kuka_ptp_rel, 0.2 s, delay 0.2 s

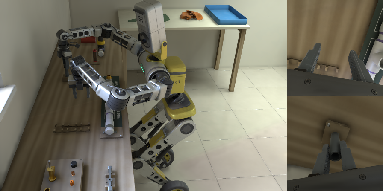R joints 115 38 -114 65 -69 91 -2, 548 -297 95, 0 0 -100, -42 91 0, 20. L joints 100 36 -79 92 105 -99 -36, 458 122 121, -2 -16 -99, -100 10 0, 55. Torso joints 221. Base. Camera 425 1508 953, -18 -84 -52, -98 20 2

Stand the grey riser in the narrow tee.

R: PTP_REL {A1 3.77, A2 0.11, A3 -0.61, A4 7.92, A5 2.41, A6 -0.38, A7 10.04}
R: GRIP(0.7)
L: PTP_REL {A1 -0.06, A2 -0.01, A3 -0.04, A4 0.00, A5 -0.05, A6 0.06, A7 -0.02}
